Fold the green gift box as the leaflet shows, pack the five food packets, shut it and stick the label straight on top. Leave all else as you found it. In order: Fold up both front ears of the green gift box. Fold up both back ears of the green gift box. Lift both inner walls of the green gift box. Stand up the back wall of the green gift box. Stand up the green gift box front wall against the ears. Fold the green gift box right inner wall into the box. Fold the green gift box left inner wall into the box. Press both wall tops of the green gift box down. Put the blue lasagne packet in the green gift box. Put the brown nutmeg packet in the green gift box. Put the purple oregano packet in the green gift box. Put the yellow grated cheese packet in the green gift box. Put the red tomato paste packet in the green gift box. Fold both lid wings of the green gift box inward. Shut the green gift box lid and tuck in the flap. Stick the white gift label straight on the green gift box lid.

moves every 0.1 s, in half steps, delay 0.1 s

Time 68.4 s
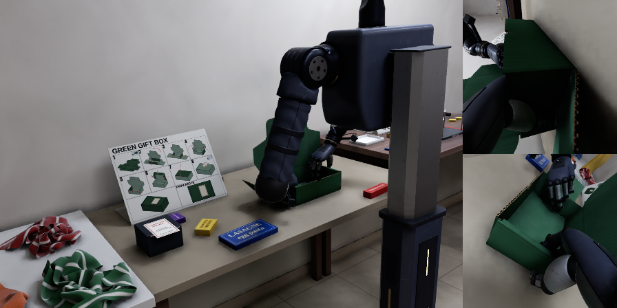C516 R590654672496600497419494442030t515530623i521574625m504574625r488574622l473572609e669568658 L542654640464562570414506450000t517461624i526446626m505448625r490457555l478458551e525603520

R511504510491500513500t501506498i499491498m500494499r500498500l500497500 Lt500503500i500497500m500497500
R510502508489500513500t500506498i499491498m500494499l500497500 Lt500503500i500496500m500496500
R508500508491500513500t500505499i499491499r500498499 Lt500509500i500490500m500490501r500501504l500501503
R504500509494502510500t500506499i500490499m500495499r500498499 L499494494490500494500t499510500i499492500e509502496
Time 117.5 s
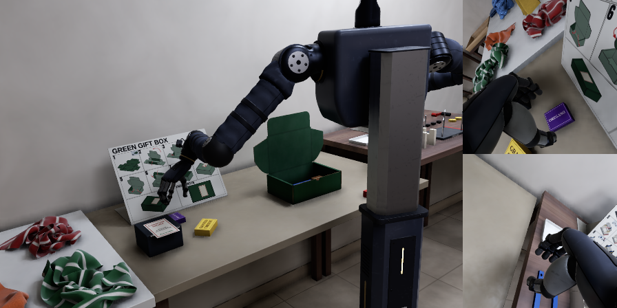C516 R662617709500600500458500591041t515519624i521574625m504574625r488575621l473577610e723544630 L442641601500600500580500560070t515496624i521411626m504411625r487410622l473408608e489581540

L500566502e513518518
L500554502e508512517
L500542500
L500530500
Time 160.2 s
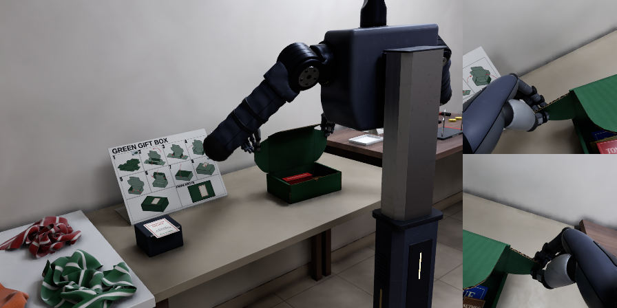C516 R596612692476597491466500594003t515537624i521553626m504555626r488559621l473558609e692567643 L520612652521597515558500419002t515461625i521445626m504445626r488447622l473443609e489580552

Rt501505498i500494498m500499499r500491500l500493500 Lt501483493i499507496m501509497
Rt502516494i499489496m500497497r500491500 Lt503474488i499512494m501511496r500502500
Rt503525489i498484494m500494496 Lt503472486i499514494m501511495
Rt503526488i498483493m501493496
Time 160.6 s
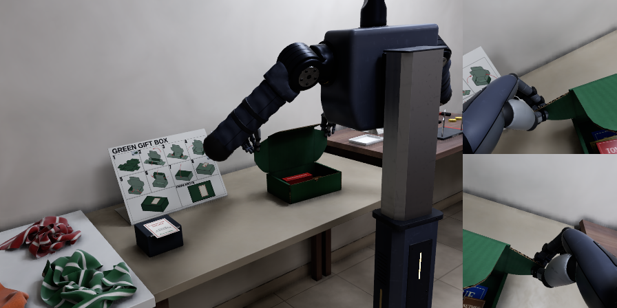C516 R596612692476597491466500594000t515538624i521551626m504554626r488550622l473550610e692567643 L520613652521597515558500419000t515459624i521447625m504445626r488452622l473450609e489580552

R501500498t503526488i498482492m501492496 Lt503474487m501512494
R504502491500508500500
R506504482500518500500
R506504474500526500500
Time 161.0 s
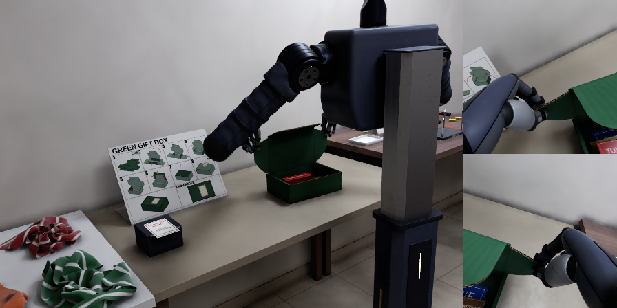C516 R597612692475597492469500595000t515539624i522551626m505553625r488547621l473549609e692568643 L520613652521597515558500419000t515458624i521447625m505445626r488452622l473450609e489580552

R504504468500528500500
R502504465499528502500
R499506463498524507500
R495506462499518511500e502518485
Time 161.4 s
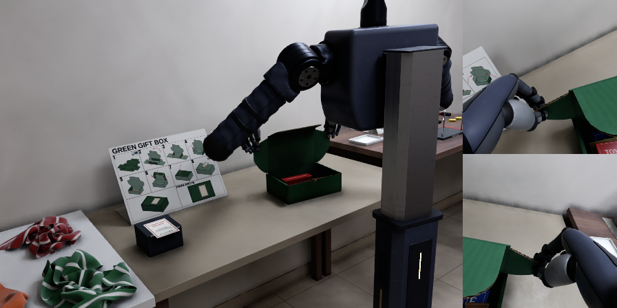C516 R598613686474596498489499599000t515539624i523550626m505554625r488547621l473549609e692572640 L520613652521597515558500419000t515458624i521447625m505445626r488452622l473450609e489580552

R488506460497514513500e502516485 Le497498505
R482506459497508513500 Lt506474488i499513494
R476506461499502513500t504521491i497485493m500494497
R482510461499498511500t501508498i499493498m500499500
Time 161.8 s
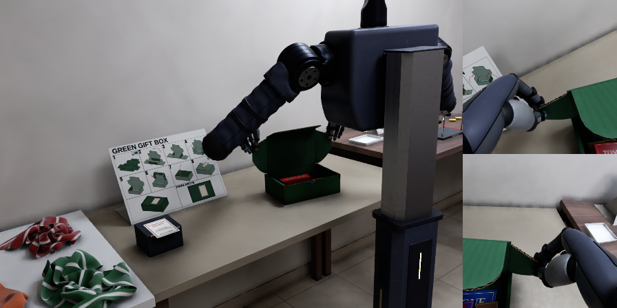C516 R598613680466594501501499600000t515540624i523552626m504552624r488547621l473549609e693575636 L519613651520597515559500419000t513458624i520447625m505445626r488452622l473450609e488580552

R493516463499496511500t498499500i500499500m500504501r500501500l500501500
R491520465499494511500t497498500i500499500m500506502r500503500l500503500
R484522467499490511500t496503499i500498500m500503501r500501500l500501500
R478520470498484509500t496503498i500499499m500502500r500501500l500501500
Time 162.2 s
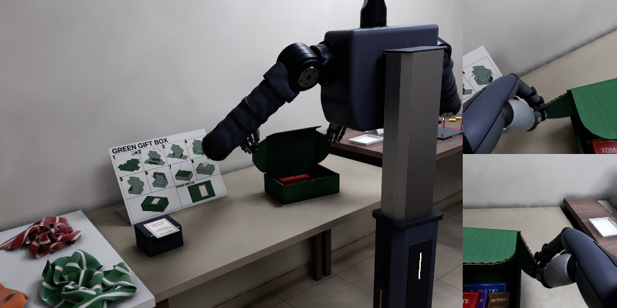C516 R596614672459591501500499600005t518534625i523554627m504554625r488548621l473550609e696577632 L519613651520597515559500419000t514458624i520446625m505445626r488452622l473450609e488580552

R479520474496480509500t495502498i500500499m500504500r500503500l500503500
R489512488496478509500t492495498i500514498m500512500r500513500l500515500 Lt508474488
R504502501496476507500t489487497i501525496m500515500r500524501l500524500
R525496517496474507500t490477497i500532494m500524500r500525501l499526500
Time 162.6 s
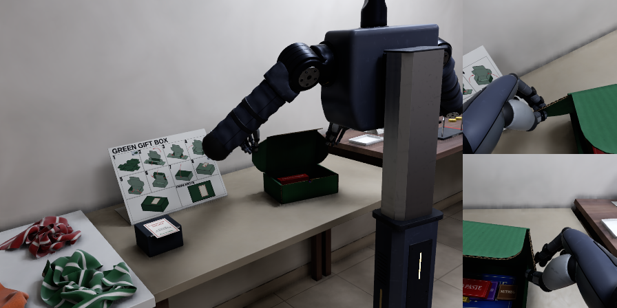C516 R594616669453588496490499599018t521527625i521559628m504560625r488554621l473557610e699576630 L519613651520597515559500419000t513458624i520447625m505444626r488452622l473450609e488580552

R544490528498472509500t497479499i499533493m500517500r500524500l498522500
R550488537498468509500t502491500m500513500l500513499
R547490542496468509500t503500501i500501502l501506499e536420520
R532492548496470509500t503502501i500490505e515430529
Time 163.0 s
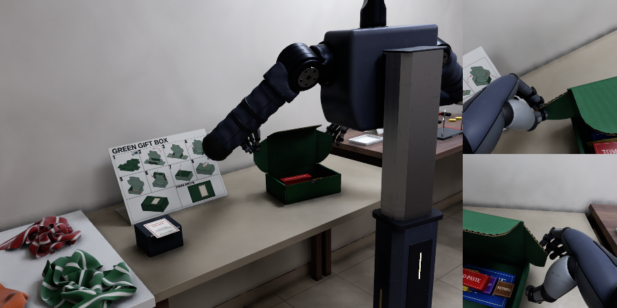C516 R602614673451586484469500595070t512505623i521597620m504583625r488584622l471587610e709563631 L520613652521597515558500419000t515458624i520447625m505445626r488452622l473450609e488580552

R517494551498472507500i500489505r500501500
R503496553497472505500
R481498556499470502500
R467498549500470502500
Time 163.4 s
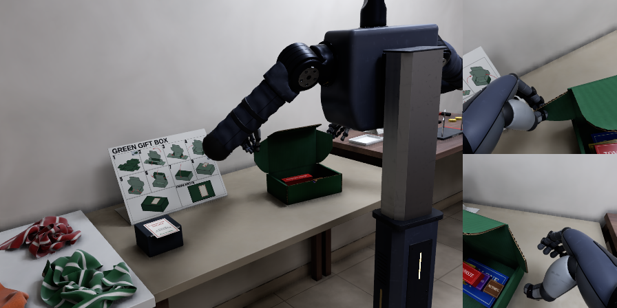C516 R606613684451582471449500586065t515507624i521587625m504586625r488586622l473589609e709553638 L520613652521597515558500419000t515458624i520447625m505445626r488452622l473450609e489580552

R476498527500480500500
R493498506500494500500
hold
Lt508474487m499513493
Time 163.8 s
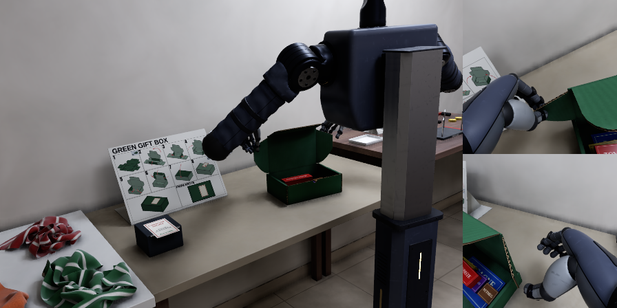C516 R602613691456582464437500578064t515507624i521587625m504586625r488587622l473589609e701556643 L520613652521597515558500419000t515458624i520447625m505445626r488452622l473450609e489580552

hold
Lt508474488m501512494
L499498502m503510496
R498500499
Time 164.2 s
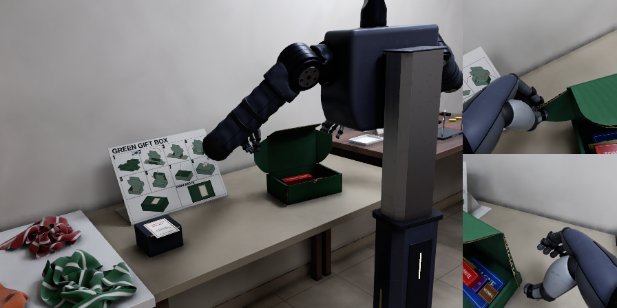C516 R602613690455582464437500578064t515507624i521587625m504586625r488587622l473589609e702555643 L520613652521597515558500419000t515458624i520447625m502445626r488452622l473450609e489580552

Lt507474488m501512494
hold
hold
R490500509500496500500t500498500i500502500m500503500r500503500l500502499 Lm500513493
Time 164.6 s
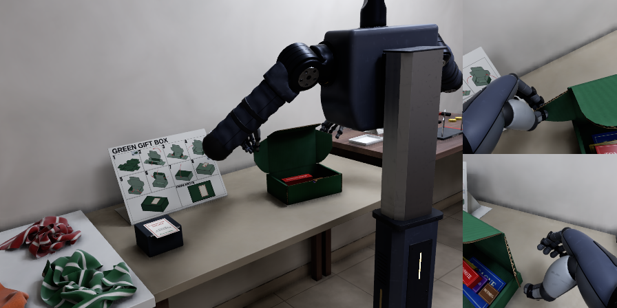C516 R602613690455582464437500578064t515507624i521587625m504586625r488587622l473589609e702556643 L520613652521597515558500419000t515458624i520446625m505445626r488452622l473450609e489580553

R477500514500492500500
R463500509500484500500
R456500498500476500500l500499501
R459502485500472500500
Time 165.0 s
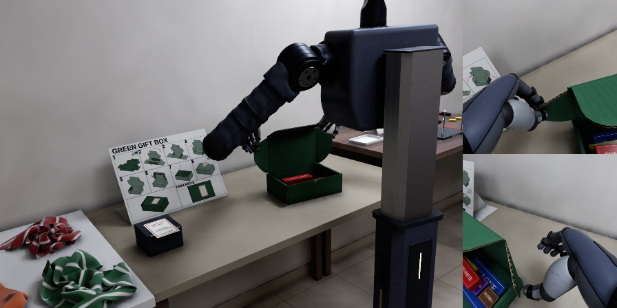C516 R596613692459582460430500572068t515505624i521588625m504589625r488589622l473591608e696558646 L520612652521597515558500419000t515458624i520446625m506445626r488452622l473450609e489580553

R467506475500474500500l500499500
R473508465500478500500l500501500
R475510459500480500500
R473512459500484500500
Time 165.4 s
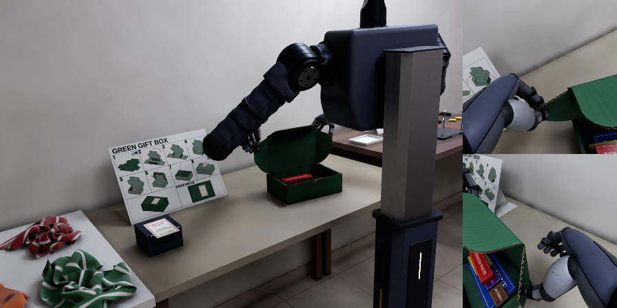C516 R589614686467582453418500557069t515505624i521589625m504589625r488589622l472591609e688561649 L520613652521597515558500419000t515458624i520446625m506445626r488452622l473450609e489580553

R471512464500490500500t501502500r500497500l500497501
R472512470500500500500t501507500i500497500m500499500
R478512477500508500500t501513500i500494500m500497500r500495500l500496500
R484510485500510502500t502521499i500489500m500494500l500497500
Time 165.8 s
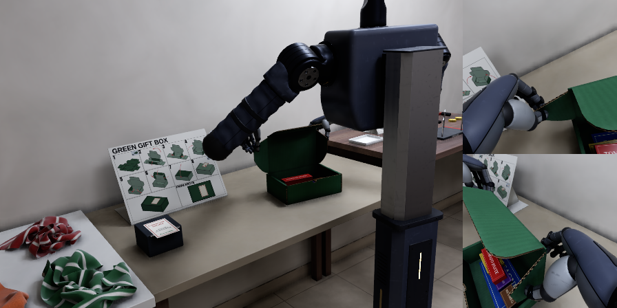C516 R583617679470582451415501553066t514507624i521587625m504588625r488587622l473588609e685564649 L520613652521597515558500419000t515458624i520447625m506445626r488452622l473450609e489580553

R489510490500510502500t502516499i500493500r500496500l500497500
R495510495500512500500t502514498i500492499m500493499r500496500l500496500
R497508497500514500500t501512498i500492499m500492499r500491500l500492500
R500506498502514500500t500511498i500491499m500493499r500492500l500492500
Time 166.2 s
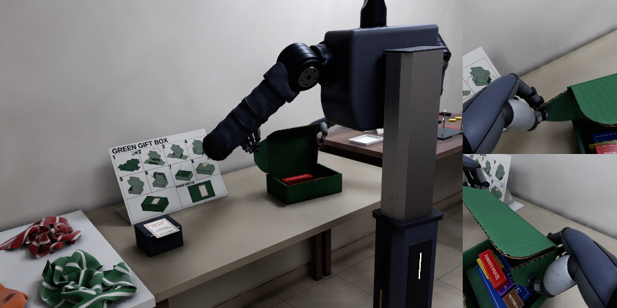C516 R581619677466582454420500560041t516523623i521577625m504580625r488581622l473583609e686564648 L520613652521597515558500419000t515458624i520446625m506445626r488452622l473450609e489580553

R500506498502514500500t500510499i500492499m500495500r500494500l500494500
R500506498500514500500t499506499m500498500
R499508496500514500500t499505499
R500508498500514500500t499505499i500495499
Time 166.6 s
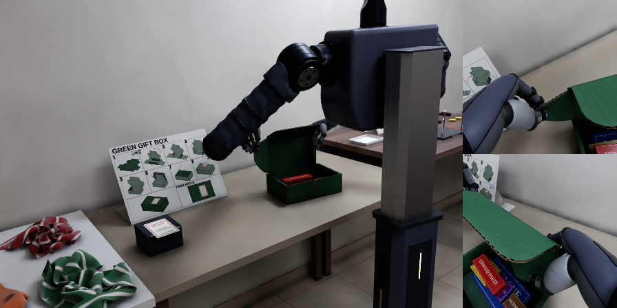C516 R580619677461582458427500568030t516529623i521573624m504574624r488574622l473575609e688564648 L520612652521597515558500419000t515458624i520446625m506445626r488452622l473450609e489580553

R498508499500516500500t500507498i500494499m500499500e506494501
R498508499500518498500t501510497i500493499m500498500
R496504501500518500500t501515496i500488498m500493499r500498500l500498500
R496504501500518500500i499488498m500493499r500494500l500495500
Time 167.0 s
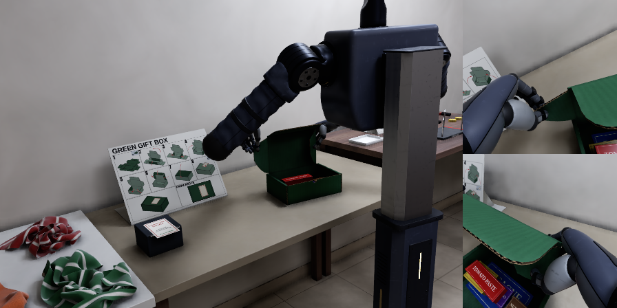C516 R580621677456582464436500577022t516534621i521569624m504573624r488573622l473575609e689563647 L520612652521597515558500419000t515458624i520446625m506445626r488452622l473450609e489580553

R498504500500518500500t501513496i499488497m500493499r500493500l500494500
R498504500500516500500t500512496i499488497m500494499r500494500l500494500
R496502501500514500500i500489498m500495500r500495500l500495500
R497502503500514500500i500490498m500496500r500496500l500496500
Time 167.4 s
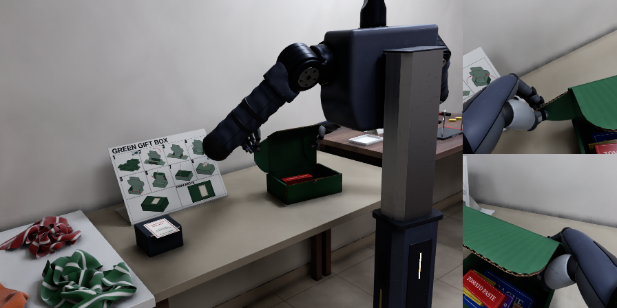C516 R579621677451582470447500585005t516542620i520562623m504563623r488566622l473568609e690567645 L520613652521597515558500419000t515458624i520446625m506445626r488452622l473450609e489580553

R497502503500514500500t500510496i500489497m500497500r500496500l500496500
R496502501500512498500t501512496i500489497m500497500r500497500l500497500
R495502503500510500500i500489496m500497499r500497500l500497500
R494502501500506500500t501514495i499488496m500496499l500497500
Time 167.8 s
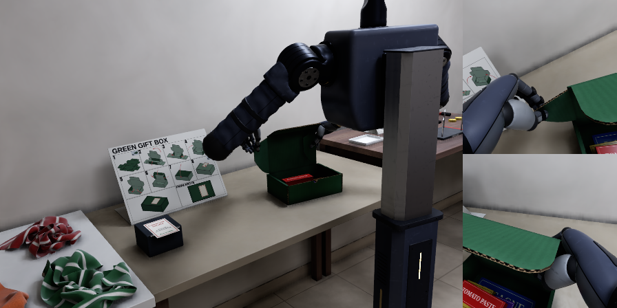C516 R578621678449582475455500590003t516542621i521560624m504560623r488561622l473563609e689571642 L520613652521597515558500419000t515458624i520446625m506445626r488452622l473450609e489580553

R496504499500504500500m500496499r500498500
R496504499i499487496m500495499
Rt502515494m500495498r500498499l499499500
Rm500495498r500495498l499498500
hold
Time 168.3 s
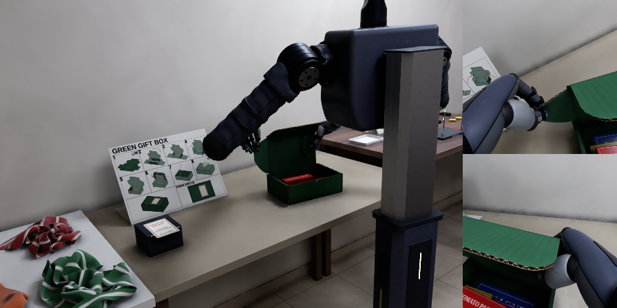C516 R577621679448582476458499591003t515542621i521559624m504559624r488559622l472560609e689572641 L520612652521597515558500419000t515458624i520446625m506445626r488452622l473450609e489580553

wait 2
L501500498500498500500
L505502495500494500500
L511504487500484500500
L518504481500474500500
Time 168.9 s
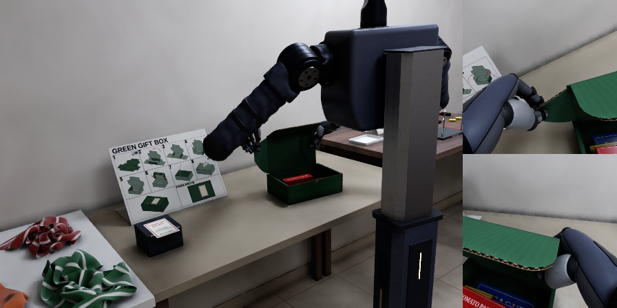C516 R577621679448582476458499591003t515541621i521559624m504559624r487558622l472559609e689572641 L520613651520597515560500420000t516458624i520446625m506445626r488452622l473450609e489580552

L523504478503472497500
Rt502516494m500495498 L530504478504476493500
L532506480506482492500
L533506484508486492500
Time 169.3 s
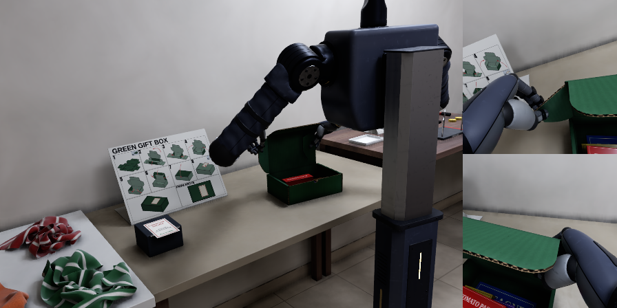C516 R577621679448582476458499591003t515541621i521559624m504559624r487558622l472559609e689572641 L524612647519596522574501433000t517458624i520445625m505447625r488452622l473450609e494585551

L536506487508492492500t505476489i500517493m499509495
Rm501494497 L535508491506498492500t503481492i500513495m499506497
L530512487506500492500t500493498i500505498m500501500e505506480
L526516479506502492500t497500500i499501500m501495502
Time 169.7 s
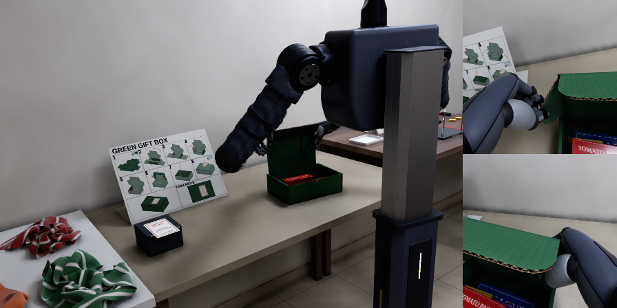C516 R577621679448582476458499591003t515541622i521559624m504559624r487558622l472559609e689572641 L531613644522593529579501438000t521458624i521443626m504453622r488452622l473450609e498589548

L528520481506506492500t496502500i500500499m501494502r500498500l500498500
L533520490505510495500t497499499i500502499m501497501r500499500l500499500
Ri500491497 L534520496505514495500t497500499i500502499m500498500r500498500l500498500
L531518499504518493500t495502499i500499499m500495500r500495500l500495500
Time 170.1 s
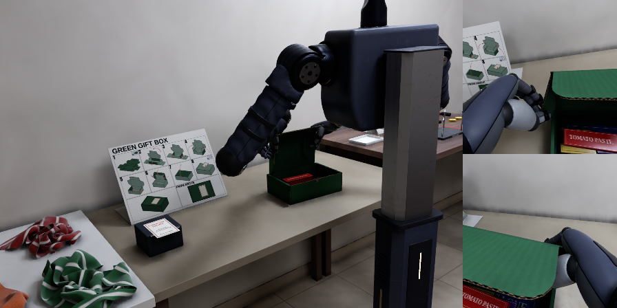C516 R577621678448582476458499591003t514540622i521557624m505559624r487560622l472559609e689572641 L536615641527590534577501436003t522462625i519439626m505447625r488450622l473449609e498590543

L512510497502522493500t492512498i501493498m500485501r500484500l500485500
L485500491502522493500t491522498i502485498m500483501r500473501l499479500
L461492485504524493500t497526500i503474498m499476501r500473500l499473500
Rt503518493i499489496m500492496l500499500 L448490480504528493500t500519500i503473497m499482500r500483500l500478500
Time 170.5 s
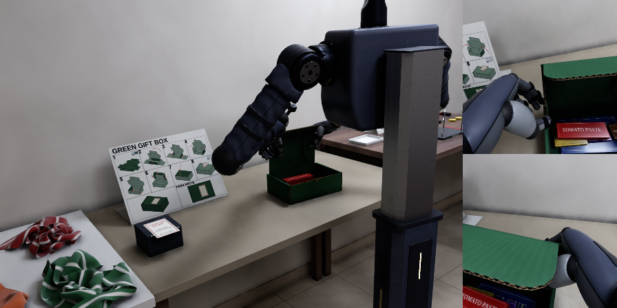C516 R577621679447582476458499591003t514541622i521557624m505559624r487560622l472559609e689572642 L538615639537587532566500425037t514480624i520424625m505431626r488428622l472430610e491583536

L438490482504530493500t501509500i503481497m499487499r500489499
L435492493504532493500i500499501l501495499
L439494511504534491500i499509503r500497500
L446496524504532491500i498510502m500499500
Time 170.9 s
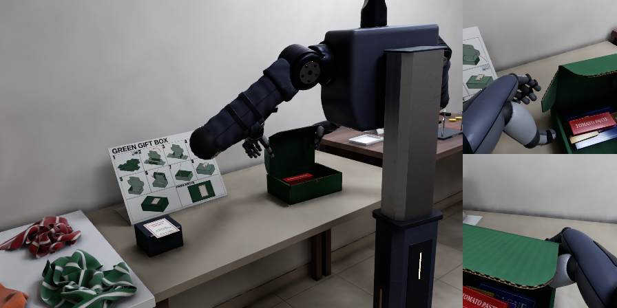C516 R577621679447582477458499591003t514541622i521557624m505559624r487560622l472558609e689572641 L527614636546585526549500413069t515493624i523403623m504414625r488414622l473412609e481569530

L464496519505520495500i499506501e475456514
hold
hold
hold
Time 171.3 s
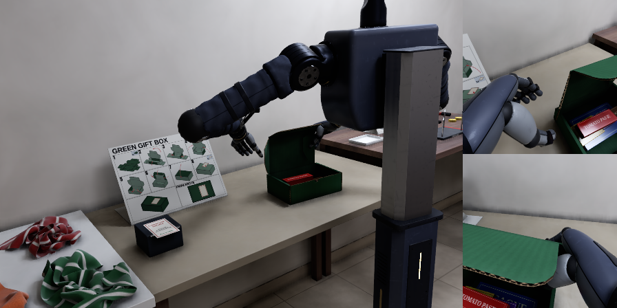C516 R577621679447582476458499591003t514541622i521557625m505559624r487560622l472558609e689572641 L519612640554582521535501406065t515493624i521413625m504414625r488413622l473411609e475560532

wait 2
L498502500
Rt504517493m500491496r501494497
hold
L500502500
hold
Rm500491495r501495498
L494502516498508500500
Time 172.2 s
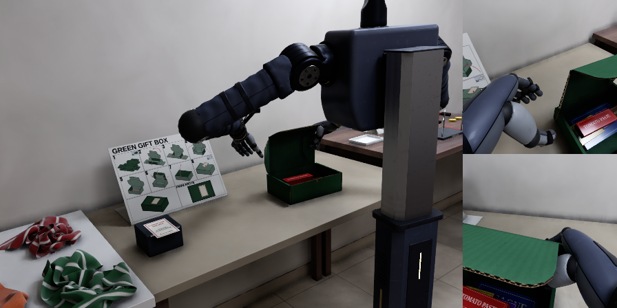C516 R577621679447582476458499591003t515541622i521557624m504559624r488559621l472558609e689572642 L520613640553582521535500406064t515493624i521414625m504414625r488413622l473411609e475560532

L484502545498522500500
L484498551500524500500
L491498529502514500500
hold
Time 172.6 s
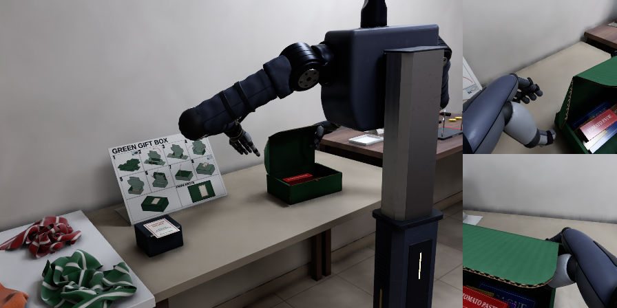C516 R577621679447582476458499591003t515540622i521557624m504558623r488559621l472558609e689572641 L517613646555582513524500403064t515493624i521414625m504414625r488413622l473411609e474560540

L500498498500500500500
hold
hold
L501502504
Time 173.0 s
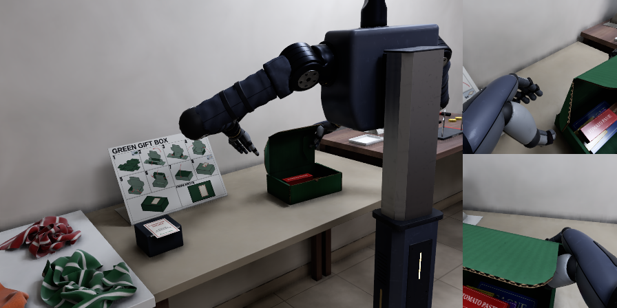C516 R577621679447582476458499591003t515540622i521557624m504558623r488559621l472558609e689572642 L517613647556582512522500402064t515493624i521414625m504414625r488413622l473411609e474560541

L506504515500506500500t500502501i500498500m500498501r500498500l500499500
L511504528500514500500
Rm501490495r500496498 L519502536500522500500i500498500m500498500l500499500
L527502535500526500500
